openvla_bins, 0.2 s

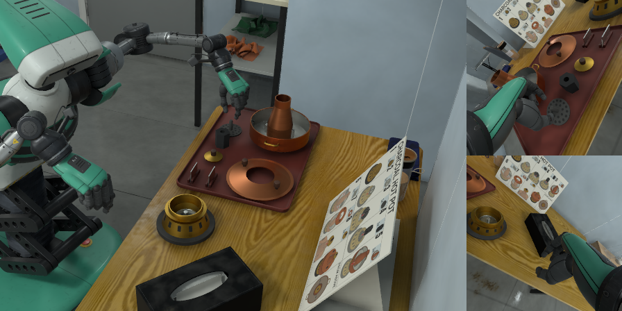R -293 109 1219, 1 82 57, 95 17 -26, 13, tips 15 27 124, 15 66 126, 6 44 74, -10 40 66, -22 39 60. L -6 -137 1796, -4 83 56, -67 -44 60, 20, tips 15 -22 124, 15 -72 126, 6 -43 74, -10 -41 66, -22 -39 60. Base. Camera 1017, 5 -81 -59

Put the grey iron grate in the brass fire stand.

128 128 128 128 128 128 35 128 128 128 128 128 128 128 128 128 128 128 128 128 128 128 128 129 130 128 128 128 53 128 128 128 128 128 128 128 128 128 128 128 128 128 128 128 128 128 128
